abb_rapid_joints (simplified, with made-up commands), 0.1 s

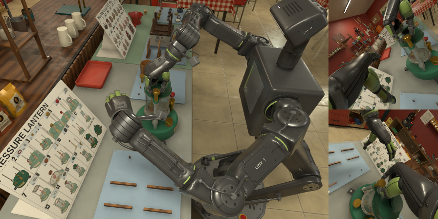R joints 111 13 -85 95 78 -79 61, 470 76 274, 2 -1 -100, 90 43 2, 14, tips 15 26 125, 15 65 125, 6 45 69, -10 42 62, -22 41 56. L joints 78 49 -54 79 115 -69 -41, 564 188 244, 13 -35 -93, -36 85 -37, 96, tips 15 24 116, 21 -118 117, 4 -118 118, -12 -119 114, -28 -114 95. Torso joints 338. Base. Camera 411 702 808, 3 -71 -71, -99 -9 5
T_ROB_R: MoveAbsJ [111.2,12.7,-84.6,95.5,78.4,-79.0,60.7], v10, fine, tool0;
T_ROB_R: g_MoveTo 14.1;
T_ROB_R: Set_thumb [15.5,25.9,124.7];
T_ROB_R: Set_index [15.1,65.0,125.4];
T_ROB_R: Set_middle [6.1,45.2,69.4];
T_ROB_R: Set_ring [-9.8,42.2,61.5];
T_ROB_R: Set_little [-21.7,41.0,55.8];
T_ROB_L: MoveAbsJ [77.9,48.7,-54.4,79.1,115.0,-68.7,-41.0], v10, fine, tool0;
T_ROB_L: g_MoveTo 96.0;
T_ROB_L: Set_thumb [15.5,24.0,116.2];
T_ROB_L: Set_index [20.7,-118.0,117.0];
T_ROB_L: Set_middle [4.4,-118.1,118.0];
T_ROB_L: Set_ring [-12.2,-119.0,114.1];
T_ROB_L: Set_little [-27.6,-114.3,94.8];
Set_torso [337.6];
Set_base [0.0,0.0,0.0];

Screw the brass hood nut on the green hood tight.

T_ROB_R: MoveAbsJ [111.2,12.6,-84.6,95.4,78.4,-79.0,60.7], v20, fine, tool0;
T_ROB_R: g_MoveTo 19.4;
T_ROB_R: Set_thumb [15.0,22.5,124.1];
T_ROB_R: Set_index [15.6,68.9,124.9];
T_ROB_R: Set_middle [6.0,45.1,68.5];
T_ROB_R: Set_ring [-9.9,42.2,61.7];
T_ROB_R: Set_little [-21.0,41.0,55.1];
T_ROB_L: MoveAbsJ [77.9,48.6,-54.4,79.1,115.0,-68.7,-41.0], v10, fine, tool0;
T_ROB_L: Set_thumb [15.5,24.2,116.1];
T_ROB_L: Set_index [20.6,-118.0,116.4];
T_ROB_L: Set_middle [4.4,-118.3,118.0];
T_ROB_L: Set_ring [-12.2,-119.2,114.1];
T_ROB_L: Set_little [-27.9,-115.7,93.5];
Set_base [0.1,0.0,0.0];
